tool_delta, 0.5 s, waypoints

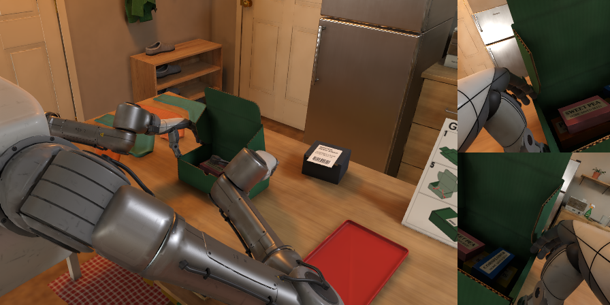R 87 626 930, -5 91 41, 53 -32 79, 73, tips 11 4 133, 25 95 136, 7 92 135, -11 97 131. L -94 630 1095, 47 88 0, -61 33 -72, 77, tips 11 -5 133, 26 -99 135, 7 -96 135, -12 -98 131. Base. Camera 700, 1 50 86, 100 -3 0

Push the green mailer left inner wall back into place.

R445522459498510498502t500499500i490494499m510510500r500500500 L500502505498500500497t500501500i498504500 B500500500
